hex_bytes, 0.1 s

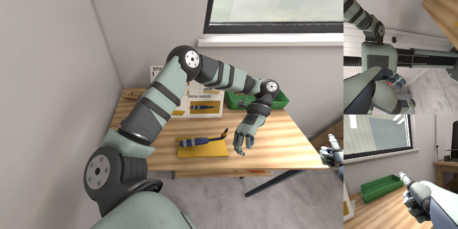R 463 418 209, -46 51 73, 82 -7 57, 0, tips 55 80 67, 19 34 50, 5 31 48, -10 29 45. L 240 409 208, 16 83 -54, 84 17 52, 34, tips 13 -16 104, 19 -62 105, 5 -63 105, -8 -34 56. Base. Head 52 49. Camera 1488, 0 75 66, 100 0 0

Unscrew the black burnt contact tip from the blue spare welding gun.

7FE8007FD800800800FFF8008008008008008008008008008008008009058967A27CC96B8AB93A800800800800800800800800800800800800800800800800800
